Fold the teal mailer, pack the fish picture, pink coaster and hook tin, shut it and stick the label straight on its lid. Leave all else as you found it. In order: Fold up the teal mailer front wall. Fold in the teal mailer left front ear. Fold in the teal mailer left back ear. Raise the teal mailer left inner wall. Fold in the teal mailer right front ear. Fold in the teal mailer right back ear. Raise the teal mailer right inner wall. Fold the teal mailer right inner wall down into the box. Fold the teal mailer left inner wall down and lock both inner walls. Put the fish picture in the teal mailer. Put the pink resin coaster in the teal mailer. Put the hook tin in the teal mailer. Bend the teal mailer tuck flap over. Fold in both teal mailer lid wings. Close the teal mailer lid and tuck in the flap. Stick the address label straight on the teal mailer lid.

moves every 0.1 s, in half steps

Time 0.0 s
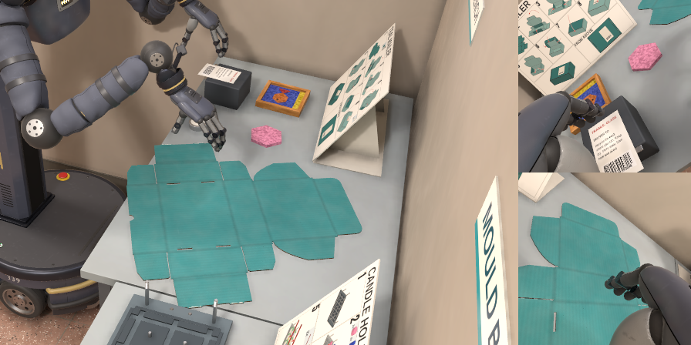C538 R488725575500600500596500471096t515488623i521606624m504606625r487607622l472604602e400719559 L482723682500600500404500529096t515512623i521394624m504394625r487393622l472396602e438727746

hold
B500500498
B499500492
B497500483
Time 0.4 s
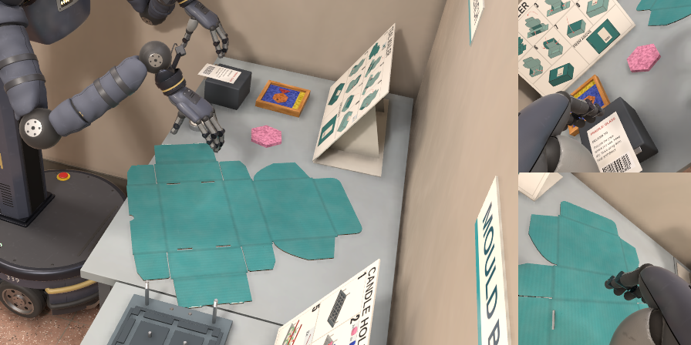C538 R486725573500600500595500469096t515488623i521606624m504606625r487607622l472604602e399719559 L482723680500600500405500531096t515512623i521394624m504394625r487393622l472396602e438727745

B495500474
R497498497 B494500466
L499498499 B494500459
R499500499 L500500497 B493500451
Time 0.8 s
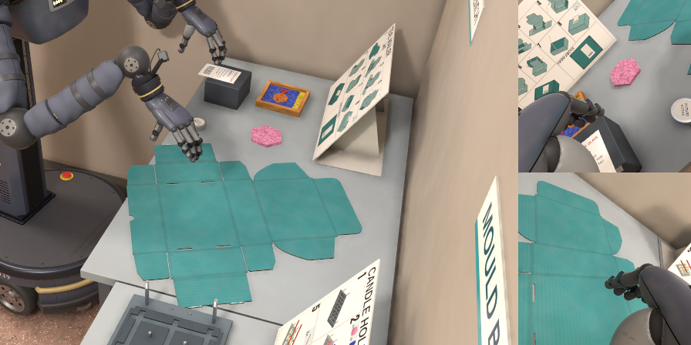C538 R473725562500600500591500460096t515488623i521606624m504606625r487607622l472604602e386719557 L481723669500600500409500541096t515512623i521394624m504394625r487393622l472396602e443727739

B491500445
B489501438
R496498498 B489501433
L497498500 B488501428
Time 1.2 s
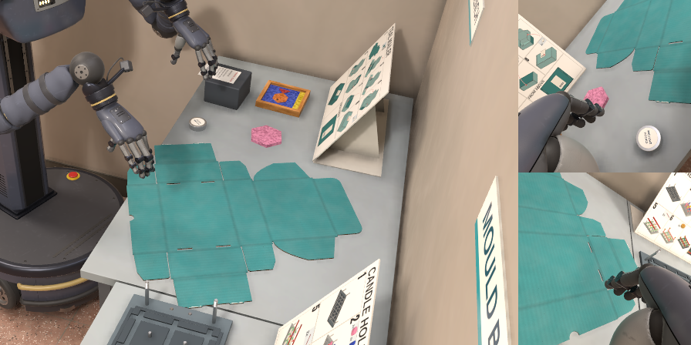C538 R447725545500600500582500443096t515488623i521606624m504606625r487607622l472604602e362719556 L475723648500600500418500557096t515512623i521394624m504394625r487393622l472396602e451727725

B488501425
B487501421
B487501418
B486501416
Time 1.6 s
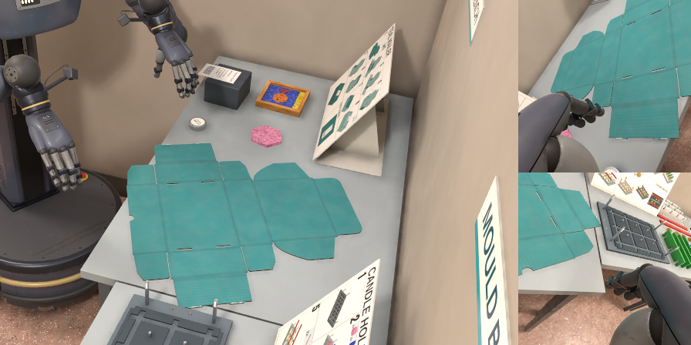C538 R412725531500600500567500425096t515488623i521606624m504606625r487607622l472604602e332719562 L463723625500600500434500575096t515512623i521394624m504394625r487393622l472396602e457727706

R499500501 B486501415
B486501415
B486501416
L500500500 B486501418
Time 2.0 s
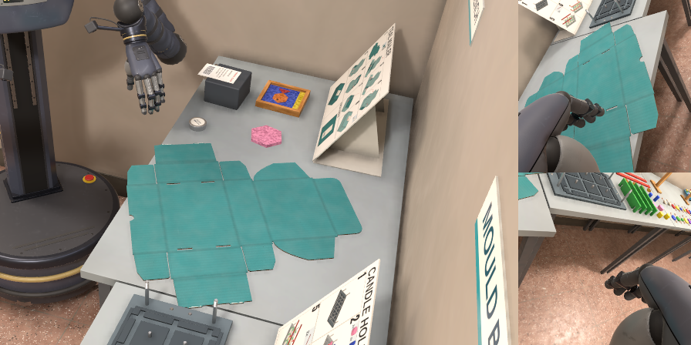C538 R371725526500600500546500411096t515488623i521606624m504606625r487607622l472604602e302719576 L444723605500600500454500589096t515512623i521394624m504394625r487393622l472396602e459727684

B487501420
B488501423
B488501428
B489501433
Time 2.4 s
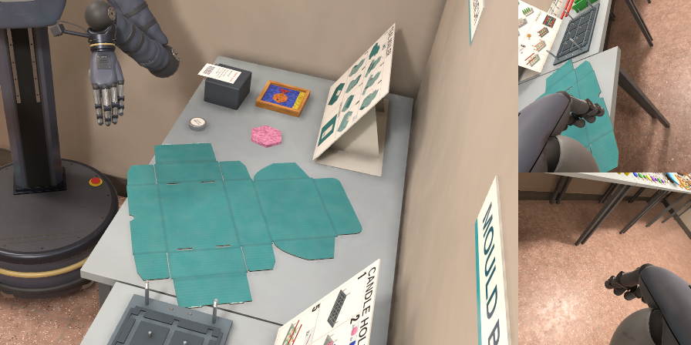C538 R335725531500600500525500403096t515488623i521606624m504606625r487607622l472604602e278719595 L424723591500600500475500597096t515512623i521394624m504394625r487393622l472396602e456727664

B490501438
L501500501 B491501444
R501500499 B491501451
B493501459
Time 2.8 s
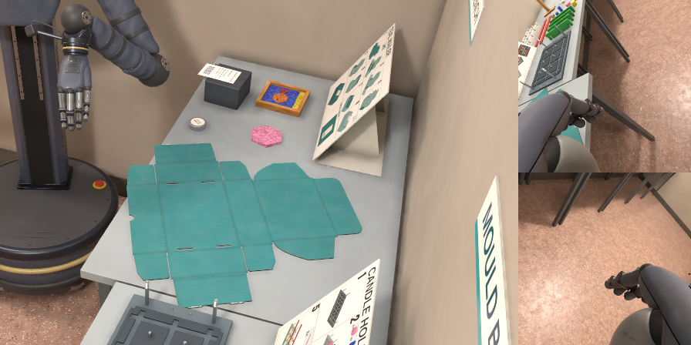C538 R310725539500600500509500400096t515488623i521606624m504606625r487607622l472604602e263719612 L407723584500600500491500600096t515512623i521394624m504394625r487393622l472396602e450727651

R503498500 B494500466
L503500500 B496500474
L503500500 B497500482
R504500499 B499500490
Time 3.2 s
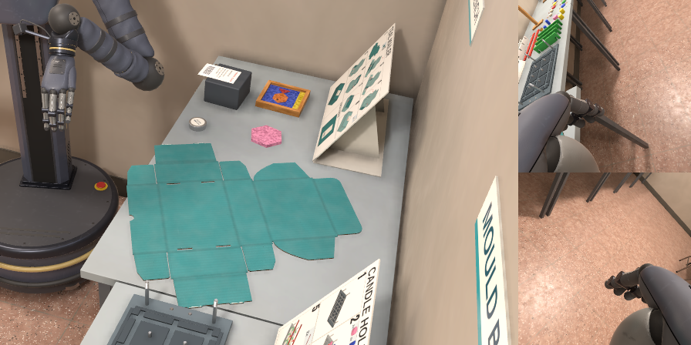C538 R300725543500600500502500400096t515488623i521606624m504606625r487607622l472604602e258719621 L400723582500600500498500600096t515512623i521394624m504394625r487393622l472396602e447727645

B501500497
L503500500 B507500500
B515500500
B524500499
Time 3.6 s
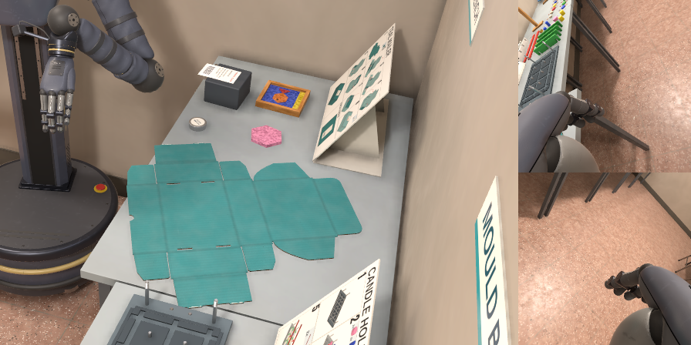C538 R301725540500600500502500400096t515488623i521606624m504606625r487607622l472604602e258719619 L400723578500600500498500600096t515512623i521394624m504394625r487393622l472396602e447727642

R499504496 B531500499
B538500499
B545500498
B552500498
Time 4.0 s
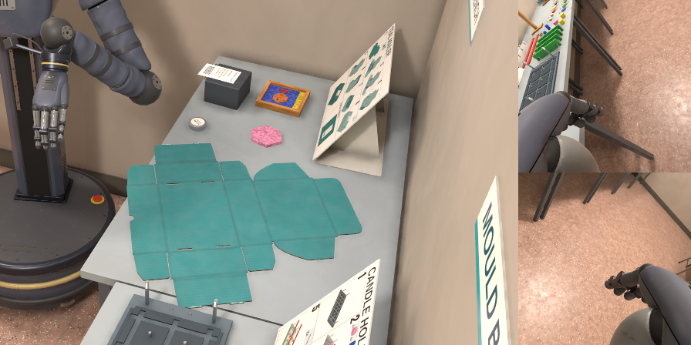C538 R301725523500600500502500400096t515488623i521606624m504606625r487607622l472604602e258719603 L401723561500600500498500600096t515512623i521394624m504394625r487393622l472396602e448727626

B557500498
B561500499
B565500499
B569500499
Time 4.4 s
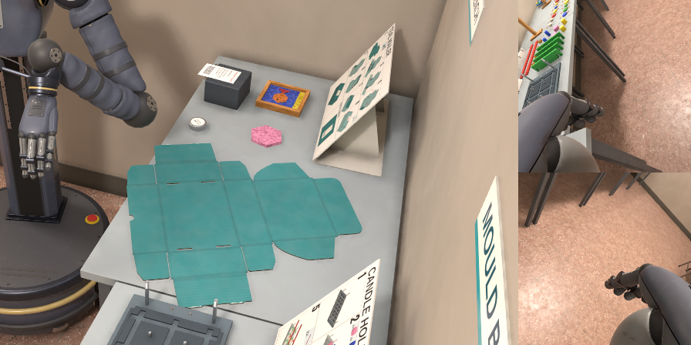C538 R301725496500600500502500400096t515488623i521606624m504606625r487607622l472604602e258719578 L401723534500600500498500600096t515512623i521394624m504394625r487393622l472396602e448727600

B571500499
B573500499
B573500498
B573500498
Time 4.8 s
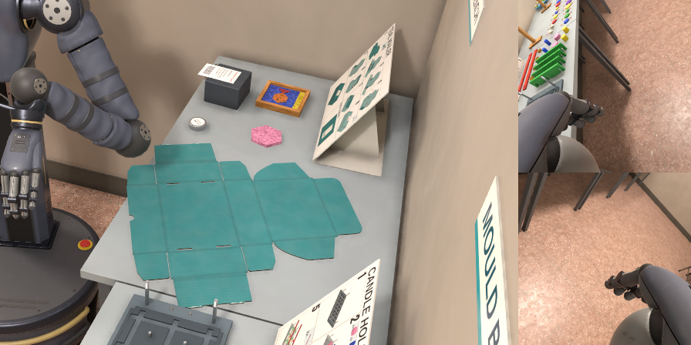C538 R301725465500600500501500400096t515488623i521606624m504606625r487607622l472604602e258719547 L401723503500600500499500600096t515512623i521394624m504394625r487393622l472396602e448727569

B571500499
B569500499
B565500499
B561500499
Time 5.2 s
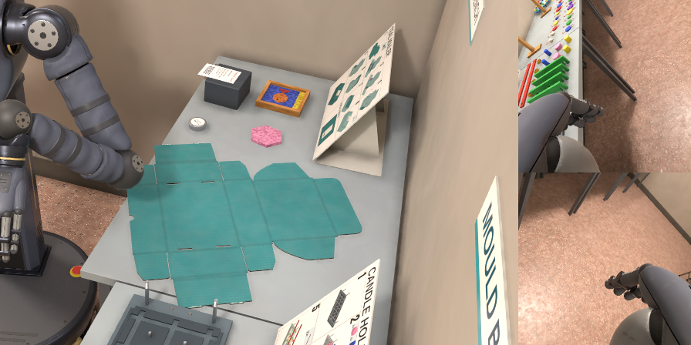C538 R301725436500600500501500400096t515488623i521606624m504606625r487607622l472604602e259719518 L401723474500600500499500600096t515512623i521394624m504394625r487393622l472396602e448727539

B557500499
B552500499
B545500499
B538500499
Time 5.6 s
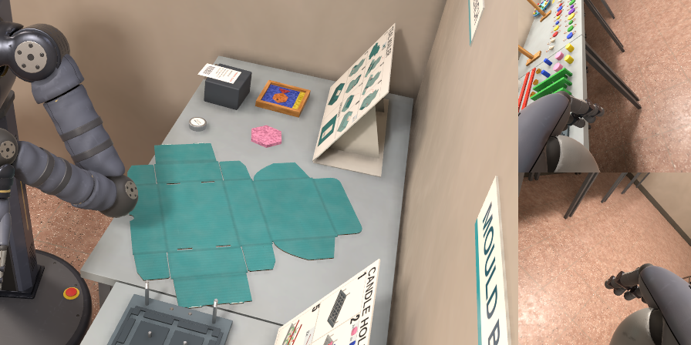C538 R300726415500600500501500400096t515488623i521606624m504606625r487607622l472604602e259719496 L401723452500600500499500600096t515512623i521394624m504394625r487393622l472396602e449727516

B531500500
B524500500
B516500500
B508500500
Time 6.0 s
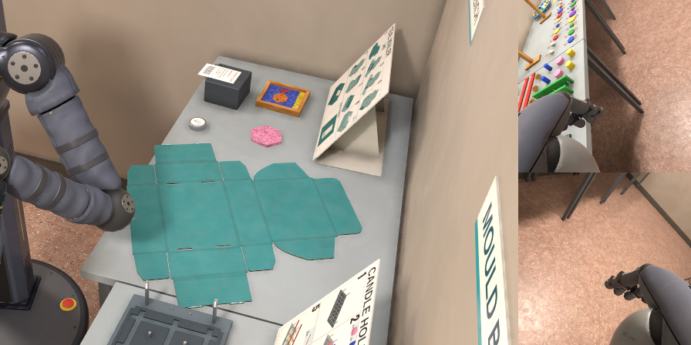C538 R300726406500600500501500400096t515488623i521606624m504606625r487607622l472604602e259719486 L401723443500600500500500600096t515512623i521394624m504394625r487393622l472396602e449727505

B502500503
B499500508
B499500514
B500500521
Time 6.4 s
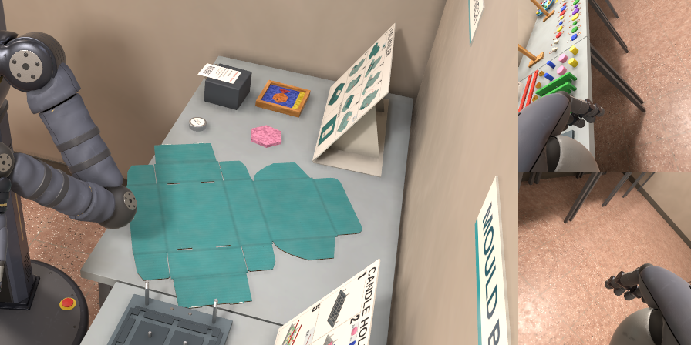C538 R304725405500600500503500400096t515488623i521606624m504606625r487607622l472604602e260719484 L403723445500600500497500600096t515512623i521394624m504394625r487393622l472396602e449727507

B501500527
R501500499 B500500533
L501500501 B500500539
B500500545
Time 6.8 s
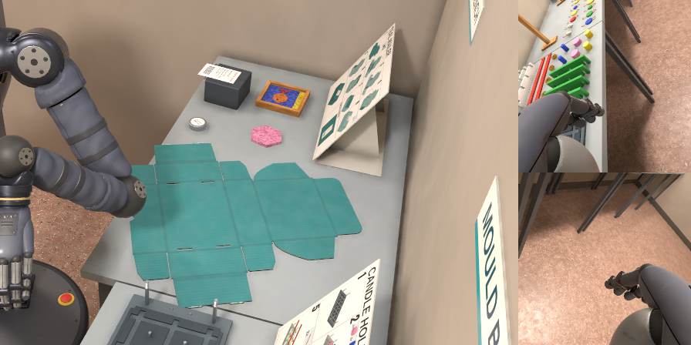C538 R319725401500600500513500401096t515488623i521606624m504606625r487607622l472604602e267719475 L414723451500600500487500599096t515512623i521394624m504394625r487393622l472396602e453727516

R503500500 B500500550
B500500554
L501500501 B500500559
R501498501 B500500564
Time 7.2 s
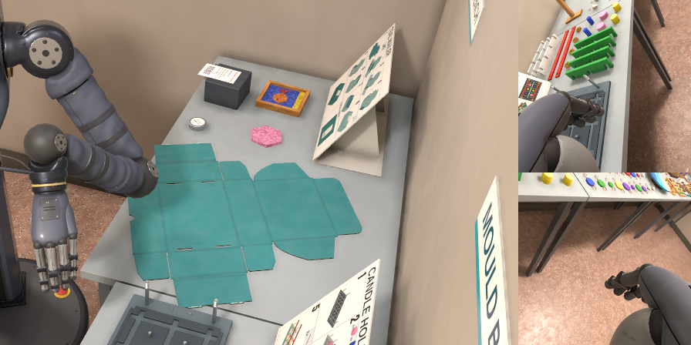C538 R344725397500600500530500404096t515488623i521606624m504606625r487607622l472604602e280719463 L430723462500600500471500596096t515512623i521394624m504394625r487393622l472396602e457727533

B500500569
B500500572
B500500576
B500500579
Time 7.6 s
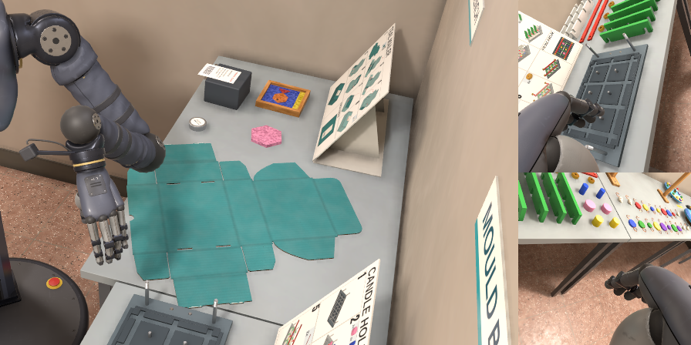C538 R378725400500600500550500413096t515488623i521606624m504606625r487607622l472604602e300719450 L447723482500600500451500587096t515512623i521394624m504394625r487393622l472396602e458727556

B500500581
B500500583
B500500585
B500500587
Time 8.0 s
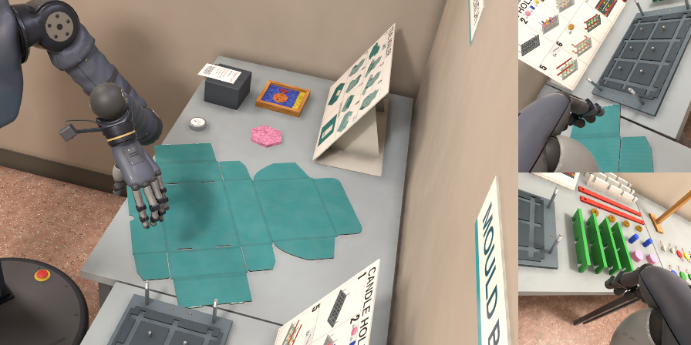C538 R414725411500600500569500428096t515488623i521606624m504606625r487607622l472604602e326719440 L461723507500600500431500572096t515512623i521394624m504394625r487393622l472396602e454727582

R501500501 B499500587
B499500588
B500500588
B500500587
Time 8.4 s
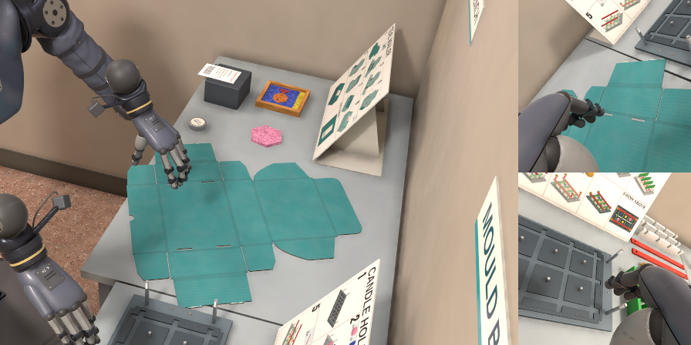C538 R448725432500600500586500448096t515488623i521606624m504606625r487607622l472604602e355719438 L468723537500600500415500552096t515512623i521394624m504394625r487393622l472396602e442727607

B500500585
B500500584
B500500582
B500500579
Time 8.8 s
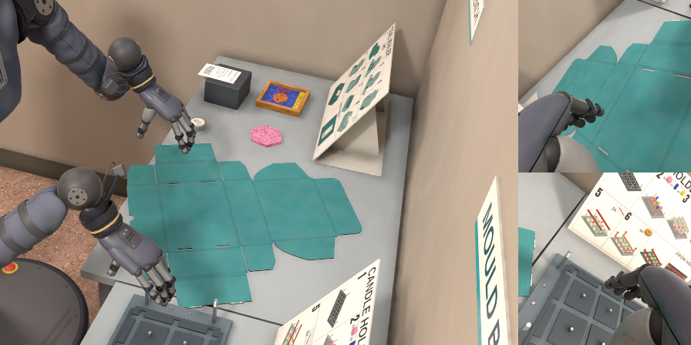C538 R473725460500600500596500471096t515488623i521606624m504606625r487607622l472604602e383719442 L467723566500600500404500529096t515512623i521394624m504394625r487393622l472396602e425727628

B500500576
R499500499 B500500572
B500500568
B500500564
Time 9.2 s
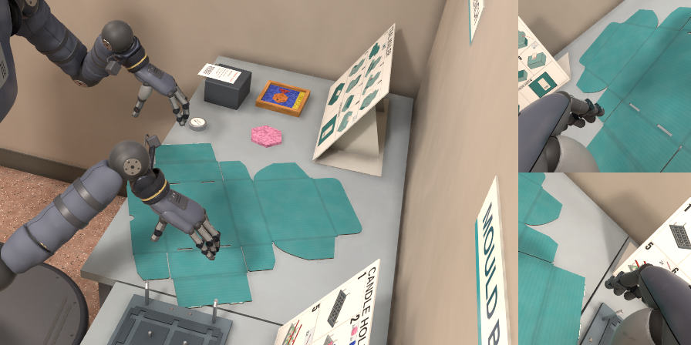C538 R490725487500600500600500491096t515488623i521606624m504606625r487607622l472604602e405719451 L462723590500600500400500509096t515512623i521394624m504394625r487393622l472396602e406727642

B500500560
B500500555
B500500550
R500498497 B500500544
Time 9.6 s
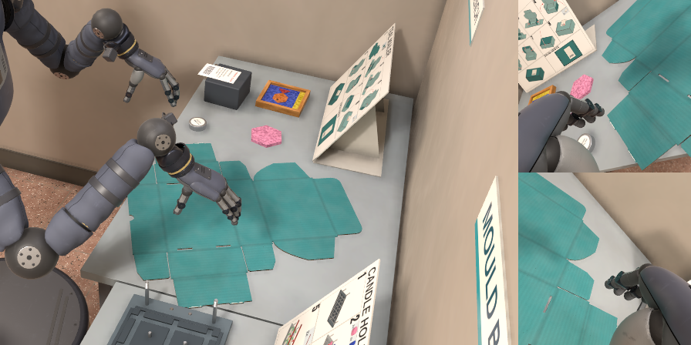C538 R498725510500600500600500507096t515488623i521606624m504606625r487607622l472604602e420719462 L454723607500600500400500493096t515512623i521394624m504394625r487393622l472396602e390727650

B500500538
R500500497 B500500532
L501500499 B500500527
R499500499 B500500520
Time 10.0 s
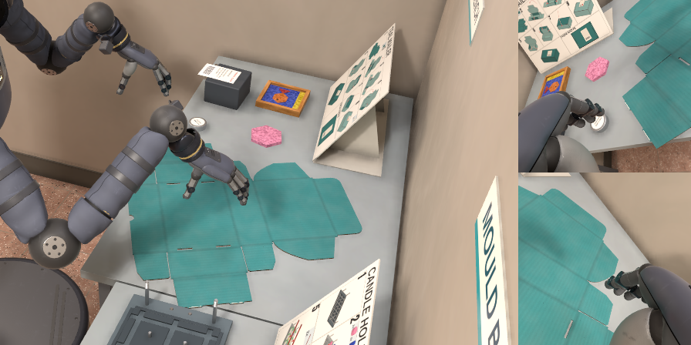C538 R501725523500600500599500516096t515488623i521606624m504606625r487607622l472604602e429719469 L448723617500600500401500484096t515512623i521394624m504394625r487393622l472396602e380727654

B500500514
R500500497 L500498497 B500500507
R500500497
hold
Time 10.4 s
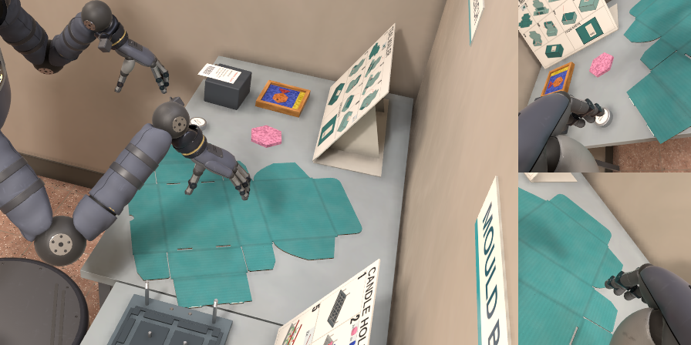C538 R501725526500600500598500518096t515488623i521606624m504606625r487607622l472604602e431719471 L447723618500600500402500482096t515512623i521394624m504394625r487393622l472396602e378727654

hold
hold
hold
R500510500e500510500 L500510500e500510500
R500528500e500528500 L500526500e500528500
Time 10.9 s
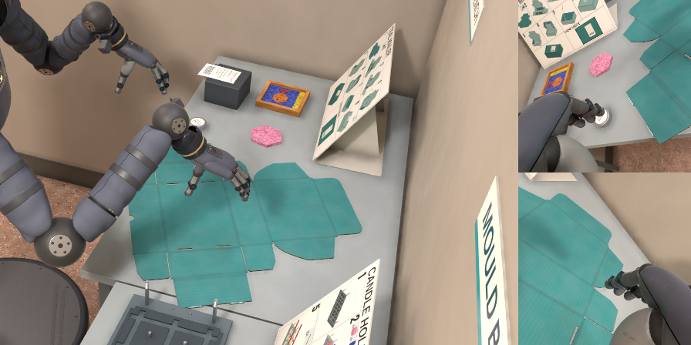C538 R501727526500600500598500518096t515488623i521606624m504606625r487607622l472604602e431720471 L447724618500600500402500482096t515512623i521394624m504394625r487393622l472396602e378728654

R500542500e500540500 L500542500e500540500
R500542500e500544500 L500544500e500544500
R500534500e501536501 L500536500e503538500
R500518500e501522501 L500518500e503522500
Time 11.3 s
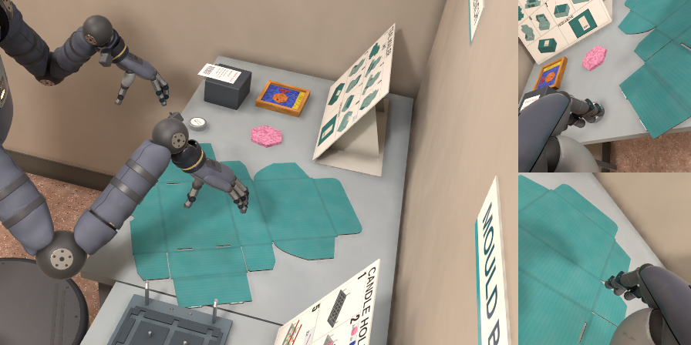C538 R501735526500600500598500518096t515488623i521606624m504606625r487607622l472604602e431728471 L447733618500600500402500482096t515512623i521394624m504394625r487393622l472396602e378736654

R500504500
hold
hold
hold
hold
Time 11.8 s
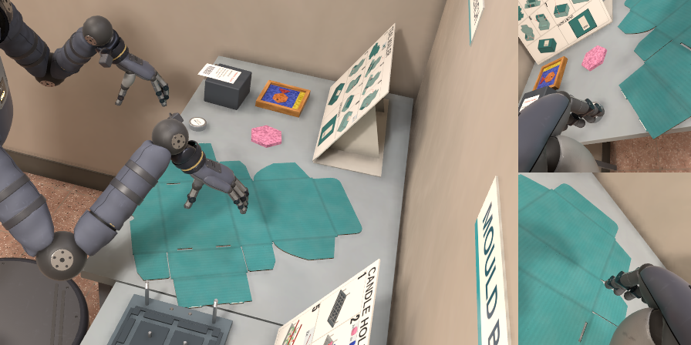C538 R501735526500600500598500518096t515488623i521606624m504606625r487607622l472604602e431729471 L447733618500600500402500482096t515512623i521394624m504394625r487393622l472396602e378737654

Lm500503500
Li498500500m500520498r500513502l500503502
Li496500500m500547483r500540494l502524507
Li495500500m502554459r502560468l506556494
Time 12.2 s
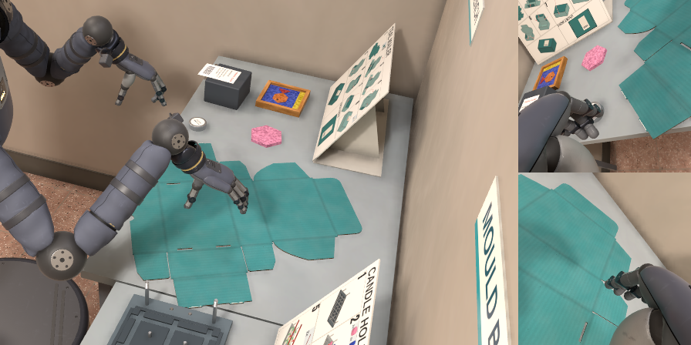C538 R501735526500600500598500518096t515488623i521606624m504606625r487607622l472604602e431729471 L447733618500600500402500482083t515512623i518395624m504432615r487425619l473414609e378737654

Lm502537455r503549450l507559464
Li498500500m502513470r502522455l504535454
Lr501504477l501507469
Lm500500496l500499487
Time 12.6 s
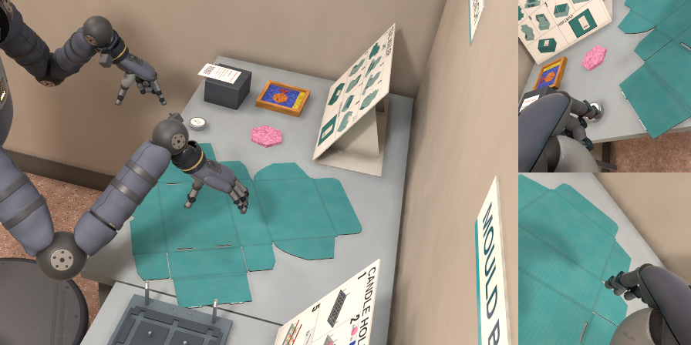C538 R501735526500600500598500518096t515488623i521606624m504606625r487607622l472604602e431729471 L447733618500600500402500482072t515512623i515395624m506456575r490460568l478462563e378737654

Lt500499500i500502500r500499497
R498508504500482500500 L517506477499502496500t500490501i500510501
R498516510500456500500 L543514449499506490500t500486501i500514501
R499522511500438500500 L559518428501510486500t500487499i500515494
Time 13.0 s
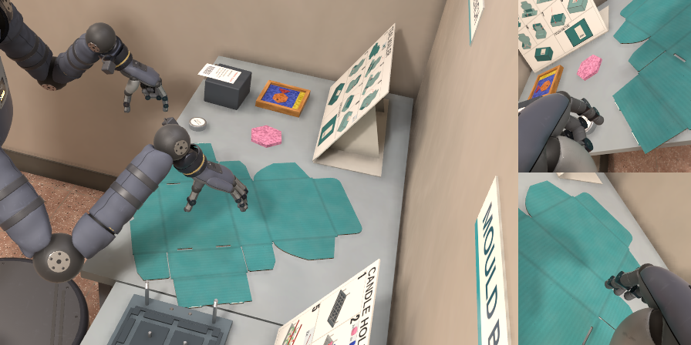C538 R501737527500600500592500538096t515488623i521606624m504606625r487607622l472604602e430729469 L453735611504600500401504485053t515500624i515408625m506456574r490460566l478461560e381738651

R499524511500434500500 L563518423501510486500t500488493i500514487
R498524513500436500500 L560518423501510486500t500491490i500505492
R498524515503436500500 L557520423501512483500t500497494i500502493
R498524515503436500500 L542522417500512482500t500497493i500501497
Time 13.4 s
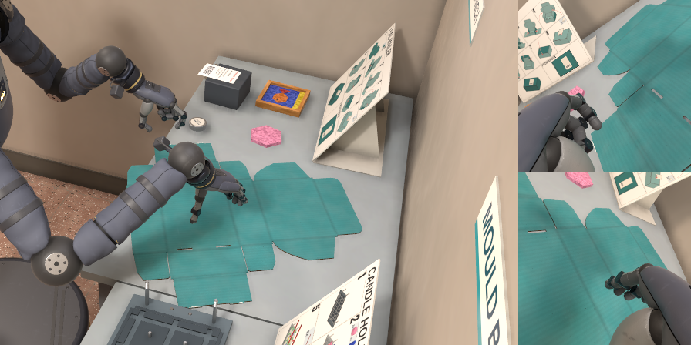C538 R501743530500600500564500577096t515488623i521606624m504606625r487607622l472604602e430726465 L466739595515599500401515493038t515490616i515418613m506456574r490460566l479461560e388741642

R498524515500436500500 L522526411500514479500t500497499i500504499l500499499
R496522514500436500500 L491528412500514479500t500499498i499500500
R496522514500434500500 L461528420500514479500t500499498i500499500
R496524514500434500500 L438524430498514480500e444522494
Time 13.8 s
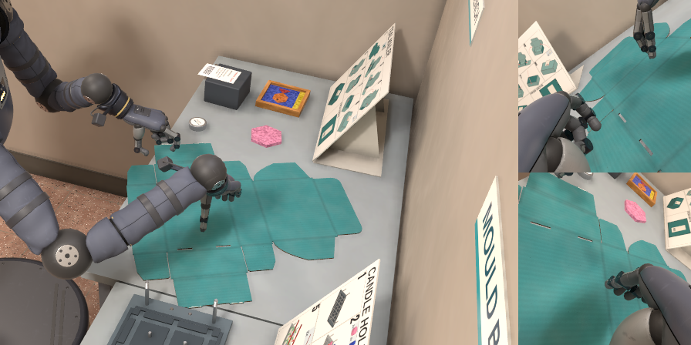C538 R500748533499600500522500598096t515488623i521606624m504606625r487607622l472604602e435723467 L463744576530595498405530503035t516488612i515419612m506456574r490459566l478461559e384745634

R499522514501436499500 L423524437500514482500e436520501
R499516511501454499500 L417524443501512483500e431518500
L418522444499512484500
L443514460499508487500
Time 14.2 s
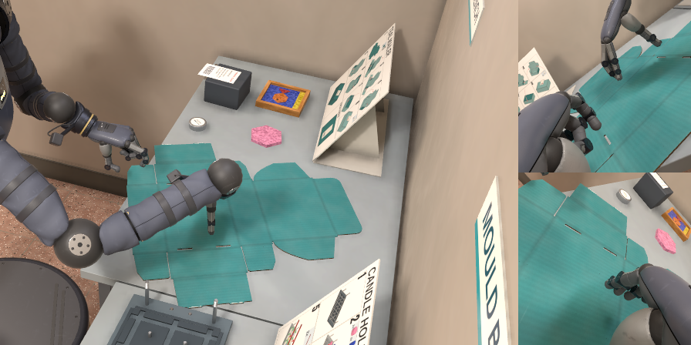C538 R500750535500600500495500600096t515488623i521606624m504606625r487607622l472604602e439721472 L447749564541591495410541511035t516487611i515418612m506456574r490459566l478461559e370749634

L474508483500504494500
hold
hold
hold
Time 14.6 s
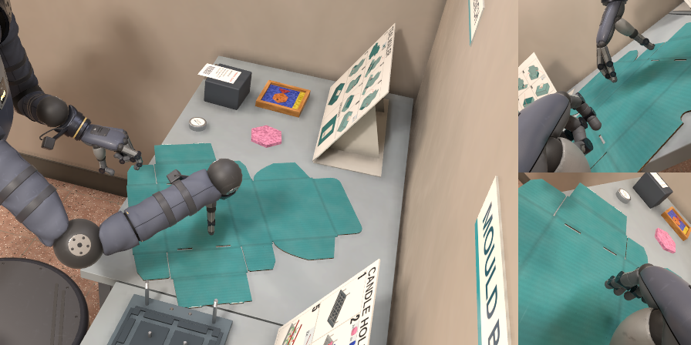C538 R500750535500600500496500600096t515488623i521606624m504606625r487607622l472604602e439721472 L445749563542591495410542512035t516487611i515418612m506456574r490459566l478461559e367750634

hold
R499524499 L500510500
R501548499 L503520500
R501554499 L503526500
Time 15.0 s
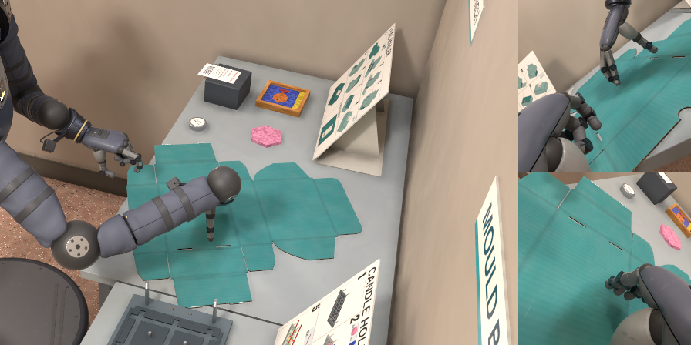C538 R500757535500600500496500600096t515488623i521606624m504606625r487607622l472604602e438722472 L446752563542591495410542512035t516487611i515418612m506456574r490459566l478461559e366749634

R501542499 L503524500
R499532501 L501524501
R497532500 L503524500
R497542500 L504524502
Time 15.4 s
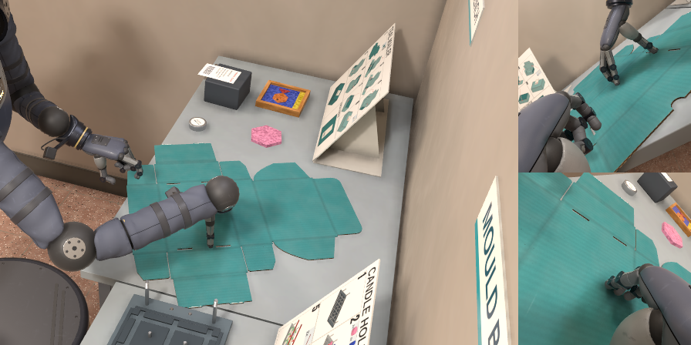C538 R500760535501600503496497600096t515487623i521606624m505606624r487607622l472604602e437724473 L446757563542590495410543512035t516487611i515418612m506456574r490459566l478461559e364749635

R499550501494498502500 L507526502
R499550499 L507528502
Rt500503501m499503502 L508526500
Rt500505502m499504503 L508516500
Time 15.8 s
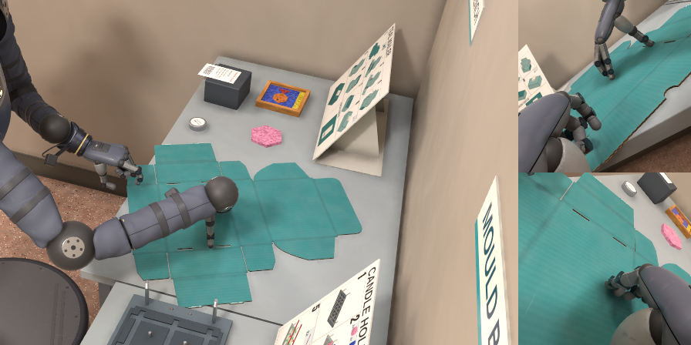C538 R501761535503600504495497600096t516484622i521606624m505604623r487607622l472604602e437724473 L446762563542590495410543512035t516487611i515418612m506456574r490459566l478461559e362749636

hold
Rt499506502m498505503
R497550497m498505503
Rt499506502
